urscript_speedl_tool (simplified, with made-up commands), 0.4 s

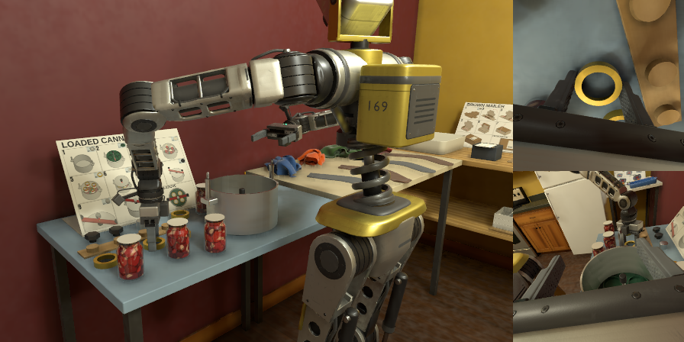R 39 209 1242, -58 13 -80, -81 0 59, 100. L -283 456 1008, 0 100 0, -14 0 99, 59. Base. Camera 469, 0 24 97, 100 0 0

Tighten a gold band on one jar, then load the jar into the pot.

right: speedl(in_tool([0.000, 0.000, 0.000, 0.00, 0.00, 0.00]), a=5)
right: rq_move(22)
left: speedl(in_tool([-0.004, -0.002, -0.089, 0.00, 0.00, -0.04]), a=5)
left: rq_move(142)
set_base([0.000, 0.000, 0.000])
